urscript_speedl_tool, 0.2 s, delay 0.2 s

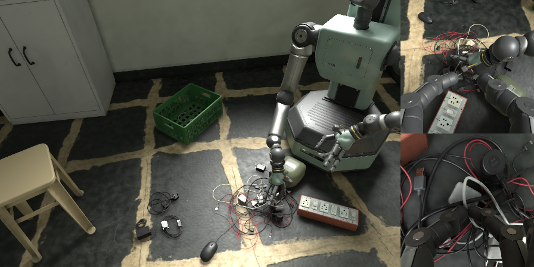R 282 1347 880, 0 86 -51, -82 -29 -49, 0, tips 0 -8 146, 23 89 140, 0 7 148, -23 78 145. L 430 993 877, -77 64 3, 5 1 100, 22, tips 0 21 145, 23 -103 129, 0 -18 146, -23 -103 129. Camera 1405, -7 69 72, 100 9 0

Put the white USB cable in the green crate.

speedl(in_tool([0.000, 0.000, 0.000, 0.00, 0.00, 0.00]), a=5) # right
rq_move(255) # right
set_thumb([0.000, 0.000, 0.000]) # right
set_index([0.000, 0.000, 0.000]) # right
set_middle([0.000, 0.000, 0.000]) # right
set_ring([0.000, 0.000, 0.000]) # right
speedl(in_tool([0.000, 0.000, 0.000, 0.00, 0.00, 0.00]), a=5) # left
rq_move(212) # left
set_thumb([0.000, 0.000, 0.000]) # left
set_index([0.000, 0.000, 0.000]) # left
set_middle([0.000, 0.000, 0.000]) # left
set_ring([0.000, 0.000, 0.000]) # left
